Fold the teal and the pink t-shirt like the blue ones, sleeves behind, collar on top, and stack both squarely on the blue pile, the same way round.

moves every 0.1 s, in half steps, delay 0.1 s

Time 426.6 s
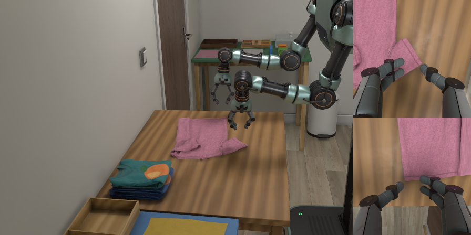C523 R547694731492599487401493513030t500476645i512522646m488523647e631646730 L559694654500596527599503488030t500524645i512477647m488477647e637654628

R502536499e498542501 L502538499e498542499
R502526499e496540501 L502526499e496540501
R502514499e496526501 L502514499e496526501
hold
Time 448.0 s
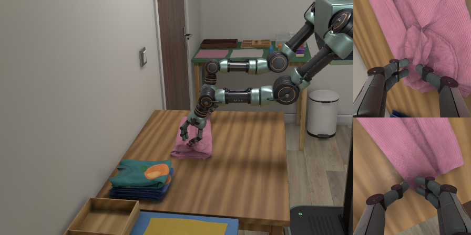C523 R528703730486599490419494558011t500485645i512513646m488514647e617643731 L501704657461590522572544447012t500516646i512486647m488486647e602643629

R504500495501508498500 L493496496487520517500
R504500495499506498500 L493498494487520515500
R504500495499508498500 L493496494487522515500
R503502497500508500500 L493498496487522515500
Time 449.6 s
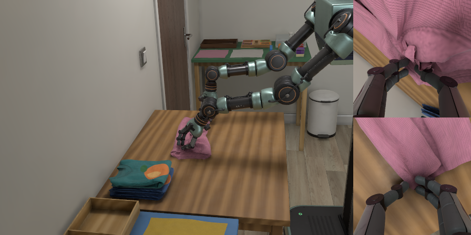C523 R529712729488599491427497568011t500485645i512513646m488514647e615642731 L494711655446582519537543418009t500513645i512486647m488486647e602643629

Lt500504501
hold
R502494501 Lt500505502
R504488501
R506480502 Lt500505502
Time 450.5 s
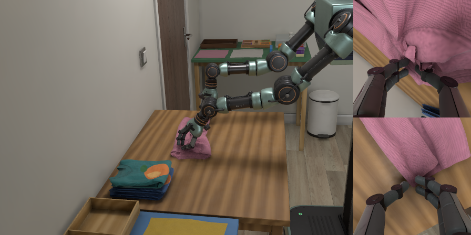C523 R529708728488599491427497568011t500485645i512513646m488514647e615641730 L494711655446582519537543418011t500514645i512486647m488486647e602643629

R482500478502492501500 Lt500506502
R488510484 L504504499
R496518493 Lt500506502
R502524499
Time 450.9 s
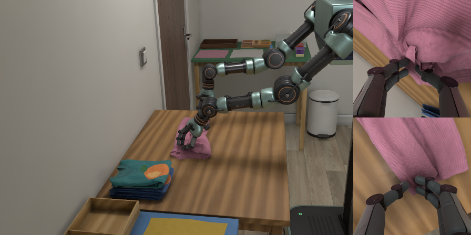C523 R526709724489599491424497565011t500485645i512513646m488514647e611637729 L494711655446582519537543418011t500514645i512486647m488486647e602643629

R502518501
R500510500 Lt500507502
hold
hold
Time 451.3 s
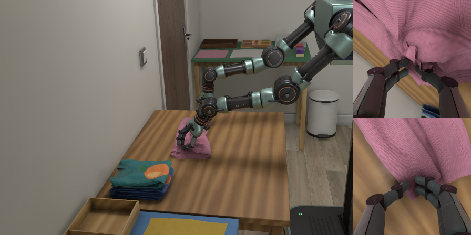C523 R525712724488599491424497565011t500486645i512513646m488513646e610636729 L494711656446582519537543418011t500515645i512486647m488486647e602643629

Rt500499500
R504502501 L504504499t500506503
R506502502m500501500 L506500500
R508502502t500499501 L510496501
R509502505 L514492502503496497500t500506502
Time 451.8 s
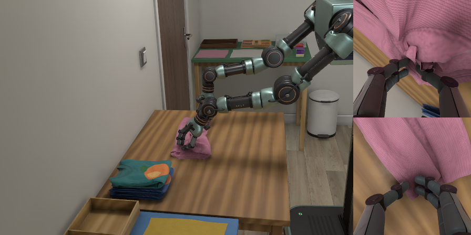C523 R525712725488599491424497565011t500485645i512513646m488513646e611637729 L494710656446582519537544418013t500516646i512486647m488486647e603644629

R512502508m500502501 L516490503506492493500
R514502510 L515490505509488490500t500503500
R512502510 L513490506512484489500
R512502510 L511490505512484489500t500500499
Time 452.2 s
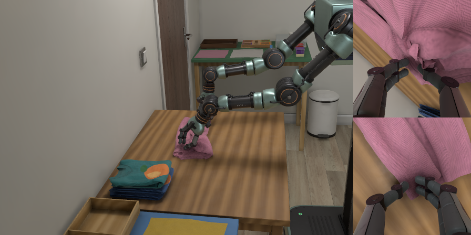C523 R527712726488599491424497565012t500485646i512513646m488514646e612639729 L497709656449584520544545422016t500520647i512486647m488486647e604645629

R512502510 L509492505512484489500t500499499
R510502509 L509494505512484489500t500497499
R510502507 L509496505512482487500t500496499
R512502508 L511496505512482487500
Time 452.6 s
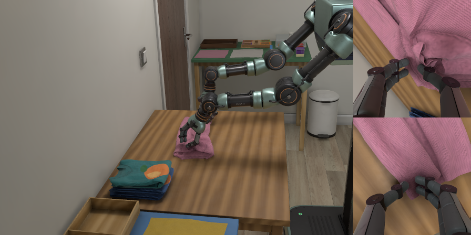C523 R527712727488599491424497565012t500485646i512513646m488514647e613640730 L498708657453586521556548433015t500518646i512486647m488486647e603644630

R512502510 L511498503510484488500
R512502510 L513498504510484488500
R512502510 L513498504510484488500
R510502507 L513498506510484486500
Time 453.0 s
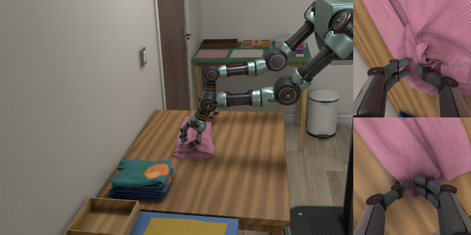C523 R529712728488599491424497565012t500485646i512513646m488514647e615642730 L500708658457588522567547442012t500516646i512486647m488486647e603644630

R510502507m500500501 L511498505510482486500
R512502508t500498500 L511498503510482488500
R512502508 L512500502508484488500
R511502505 L514500502508486488500
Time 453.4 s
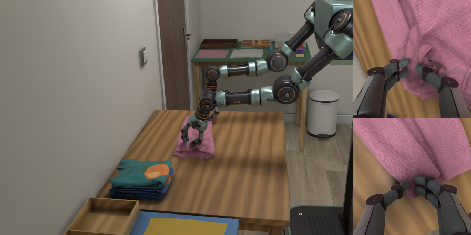C523 R530712730488599491424497565012t500485645i512513646m488514647e616643731 L503708659463590524579544456012t500515645i512486647m488486647e602643630

R509502505m500501500 L510500503507488492500
R509502505t500500501 L510502503506490493500
L508500502504494495500
hold
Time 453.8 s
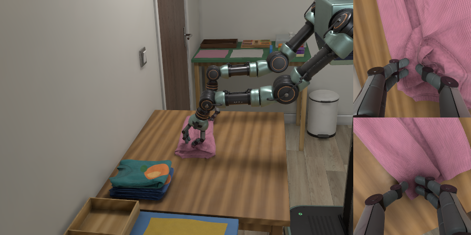C523 R531712731488599491424497565012t500484646i512513646m488514647e617644731 L504709660467591526584541465012t500515645i512486647m488486647e601643630

hold
hold
L500496500
Rm500501500 L496490499
L492486498
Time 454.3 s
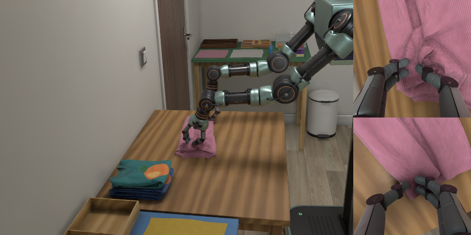C523 R531712731488599491424497565012t500485646i512513646m488514647e617644731 L504708660467591526585540465012t500515645i512486647m488486647e601642630

L492482498
Rt500500499 L492478498499500502500
L490474497499502504500
L492474498497502503500
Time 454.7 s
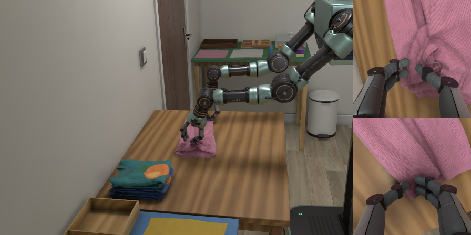C523 R531712731488599491424497565012t500485645i512513646m488514646e617644731 L502704659466591525584541465012t500515645i512486647m488486647e599641629

L493474496496504505500
L494474498496504505500
Rt500499501 L497476497496504505500
L497476497496502505500
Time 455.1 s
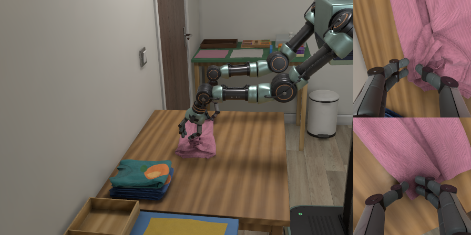C523 R531712731488599491424497565012t500485645i512513646m488514646e617644731 L500699659464590524582543462012t500515645i512486647m488486647e599641630

L499478498496502505500
L498482499499502504500
L500486500499502502500
Rm500501501 L501490498499502502500
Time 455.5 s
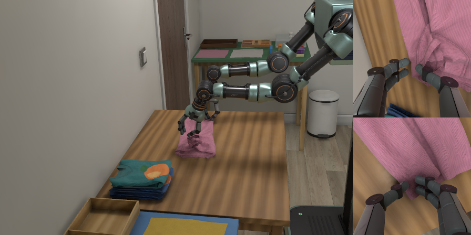C523 R531712731488599491424497565012t500485645i512513646m488514646e617644731 L499696658462590523580544460012t500515645i512486647m488486647e600641630

hold
hold
Rt500500501
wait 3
L500498500
Rt500499499
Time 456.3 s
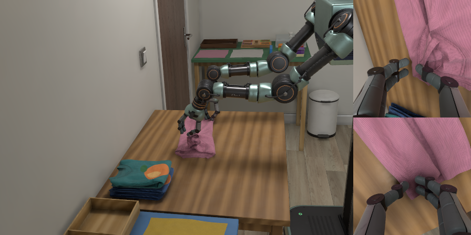C523 R531712731488599491424497565012t500485646i512513646m488514647e617644731 L499696658462590523580544459012t500515645i512486647m488486647e600641630

hold
hold
hold
Rm500502500 L501498502501498498500t500508500i500491500m500492500
L499496504t500517500i500483500m500483500
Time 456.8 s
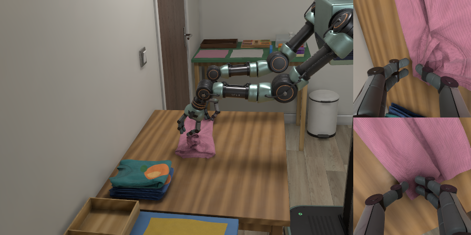C523 R531712731488599491424497565012t500485645i512513646m488514647e617644731 L499696658462590523580544460014t500517645i512485647m488485647e600641630

L496494505501496498500t500524500i500478500m500478500
Rt500500501 L498496506501496496500t500527500i500474500m500474500
L500496508503496497500t500527500i500471500m500471500
L500494508t500525500i500470500m500470500
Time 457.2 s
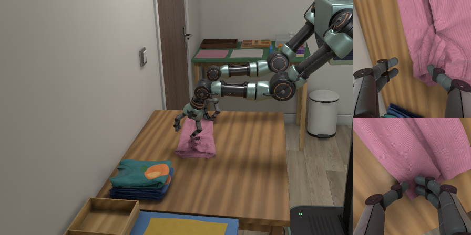C523 R531712731488599491424497565012t500485645i512513646m488514646e617644731 L498695659463590523582543463072t500546646i512457647m488457647e598639630

Rm500501501 L500496508501498498500t500520500
L498496508501496496500t500513500i500485499m500485499
L498496508503496497500t500509499
L498496506502496499500t500506499
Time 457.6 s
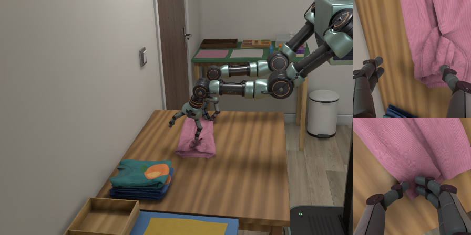C523 R531712731488599491424497565012t500485646i512513646m488514647e617644731 L497695661465591523584542465116t500567646i512434647m488433647e596637631

L498496506501496498500
L498496506501496496500t500501500
L498494508
L498496506502496499500
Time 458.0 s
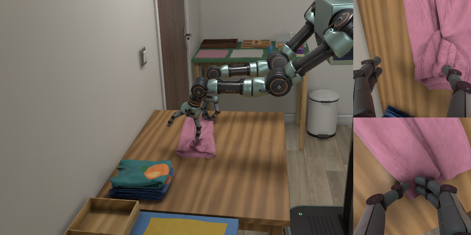C523 R531712731488599491424497565012t500485646i512513646m488514647e617644731 L496694662466591523586540467120t500570645i512432647m488432647e594634632

Rt500499500 L498496506502496499500
L498496506501496496500
L498496506501496496500
L498496506
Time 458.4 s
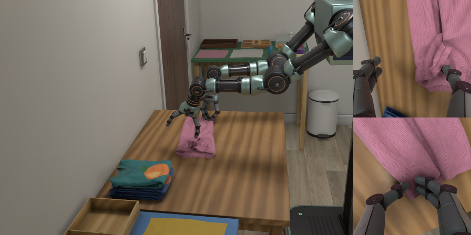C523 R531712731488599491424497565012t500485645i512513646m488514647e617644731 L495694663467591524587539471120t500569646i512432647m488432647e592632632

L498496506502498499500
L498496506503496497500
L499498504
L499494504501496498500
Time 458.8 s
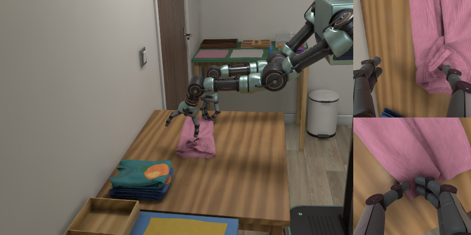C523 R531712731488599491424497565012t500485645i512513646m488514647e617644731 L494694665468592524589538473120t500569646i512432647m488432647e590628633

L501496504501496498500
L498496506501496496500
L496496505501496496500
L499496504
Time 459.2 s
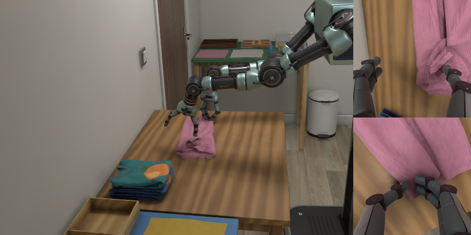C523 R531712731488599491424497565012t500485645i512513646m488514647e617644731 L493694666470592524590536476120t500569646i512432647m488432647e587623633

L501496504502498499500
R506502502 L501496504502496499500
L501496502501496496500
L503496503e474436503
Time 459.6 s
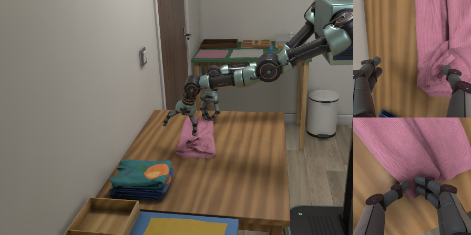C523 R531712731488599491424497565012t500485645i512513646m488514647e617644731 L492694667471592525591534479120t500569646i512432647m488432647e584617634

L504492499501498498500e483452501
L509496498e492472500
Le498486499
hold
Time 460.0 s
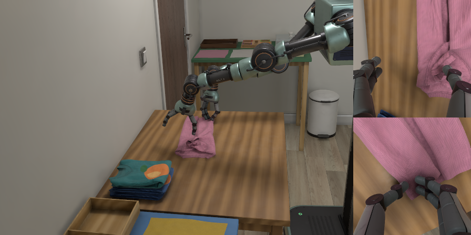C523 R531712731488599491424497565012t500485645i512513646m488514647e617644731 L492694667471593525592534480120t500569646i512432647m488432647e580609634

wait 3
Rm500501500
hold
Lt500496500i500503500m500503500
L504496499499504502500t500488500i500511500m500511500e515534498
Rt500500501 L506496500496506505500t500488500i500512500m500511500e530572499
L513496498496510507500t500491500i500511500m500511500
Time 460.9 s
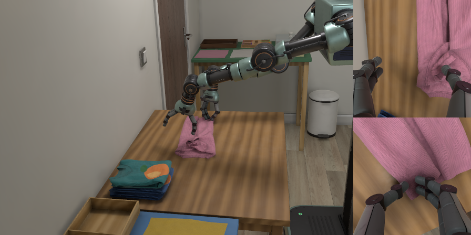C523 R531712731488599491424497565012t500485645i512513646m488514646e617644731 L492694667471593525591534478106t500562646i512439647m488439647e583616634

L513494498493514508500t500495500i500511500m500511500
Rm500501501 L508494500493518510500t500496500i500511500m500511500
L506494502492520512500t500495500i500511500m500511500
Rt500499500 L508496500492522512500t500493500i500511500m500511500
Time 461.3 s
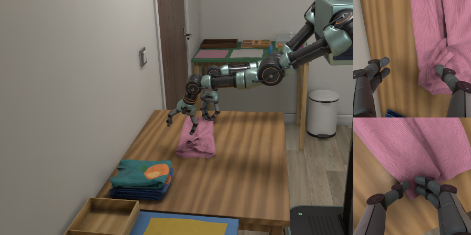C523 R531712731488599491424497565011t500485646i512513646m488514647e617644731 L493693667468592523586538467085t500554646i512452647m488452647e589626634

L506494500490522512500t500492500i500512500m500512500
L506496500490522512500t500491500i500512500m500512500
L506498500492520512500t500491500i500512500m500512500
L506498500492520512500t500491500i500512500m500512500
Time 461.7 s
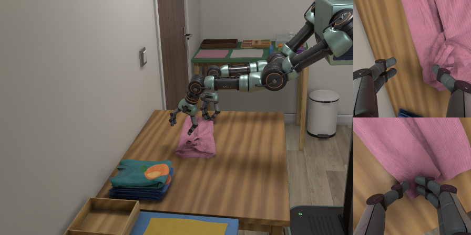C523 R531712731488599491424497565012t500485646i512513646m488514647e617644731 L494693667464591523576542451063t500545646i512465647m488465647e593632635

L506496500490520512500t500490500i500512500m500513500
L506498500490522512500t500489500i500513500m500513500
L506498500492522512500t500488500i500512500m500512500
L506498500492520512500t500487500i500506500m500506500
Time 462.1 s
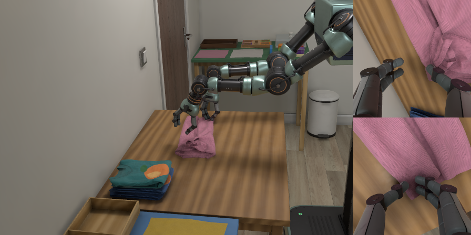C523 R531712731488599491424497565012t500485646i512513646m488514647e617644731 L495693667460589523564545438037t500533646i512479647m488479647e596636635

Rt500499499m500501500 L504498499490520512500t500487499i500505499m500505499
L504498499491520510500t500490499i500501499m500502499
L504498499489520509500t500495498i500506498m500506498
Rt500499500 L506500495489522509500t500498500i500501500m500501500
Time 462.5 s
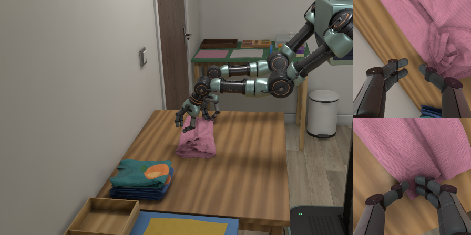C523 R531712731488599491424497565012t500485645i512513646m488514646e617644731 L495693667457587523551545426017t500519645i512485646m488485646e599638635

L504500495489522509500t500497500i500501500m500502500
Rt500500501 L504502493487520509500t500490497i500505498m500506498
L502502492487520509500t500499500i500499500m500499500
L504504493489520507500t500496498i500504499m500503499
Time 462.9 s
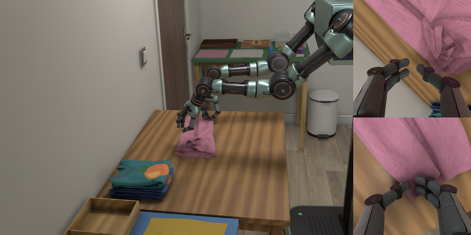C523 R531712731488599491424497565012t500484645i512513646m488514646e617644731 L495694666455587522538541417011t500516645i512488646m488488646e600640635

Rm500501501 L503506490489522507500t500502502i500497502m500496502
L503508490487522509500m500497501
L503506490487522509500t500502502
L504506493489520509500
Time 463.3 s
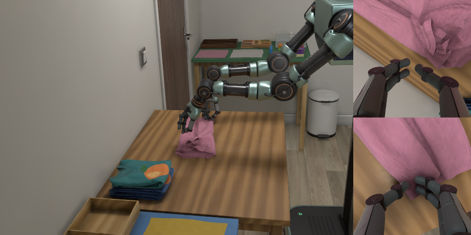C523 R531712731488599491424497565012t500485645i512513646m488514647e617644731 L496695664453586521520534408010t500515645i512487647m488487646e601641634

L502508492489520509500
L502512494489520507500
L502510494489520507500
Rt500499501 L503512497488520507500
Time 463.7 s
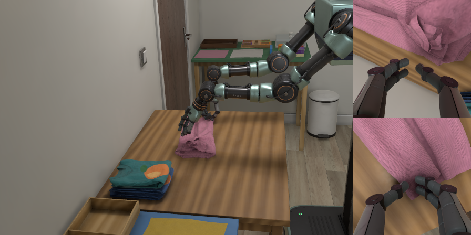C523 R531712731488599491424497565012t500485645i512513646m488514647e617644731 L496698662452585522505527404012t500515646i512486647m488486646e602643632

L504514499489520507500
L502518501494512505500
L502522499
L502524501499500502500
